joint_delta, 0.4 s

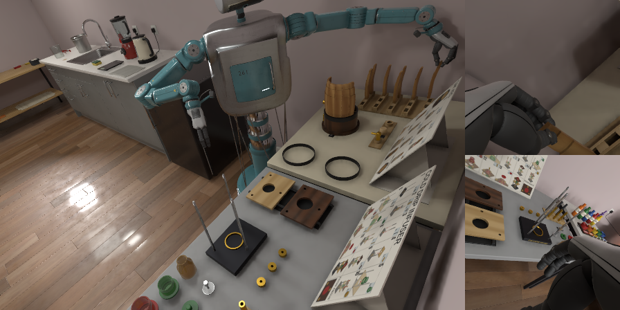R joints 32 65 -34 139 39 -83 57, 412 -271 962, 0 0 -100, 100 0 0, 59, tips 15 10 124, 24 84 125, 6 84 125. L joints 129 104 -119 55 85 -54 -5, 279 817 975, -3 -3 -100, -73 -68 4, 2, tips 17 -38 124, 24 -56 125, 6 -55 125. Torso joints 324. Base. Camera 1385 -138 1575, -80 -3 -60, 11 97 -21

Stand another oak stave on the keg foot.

R500500500500500500500501t500500500i500501500m500500500 L535516616553501352339498t507451464i493528484m498526482 B500500500
